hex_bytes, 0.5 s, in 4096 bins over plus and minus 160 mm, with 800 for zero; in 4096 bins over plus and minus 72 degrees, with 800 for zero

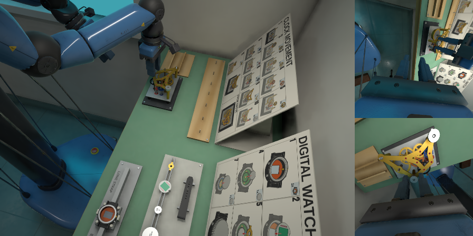R -56 565 622, 0 100 0, -41 0 -91, 26. L -219 532 644, 59 79 -17, 73 -61 -31, 27. Base. Camera 1520, 4 81 59, 100 -5 0

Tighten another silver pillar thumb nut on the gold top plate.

8027FE8077FE7FE465FEA800800800800800800B59800800800
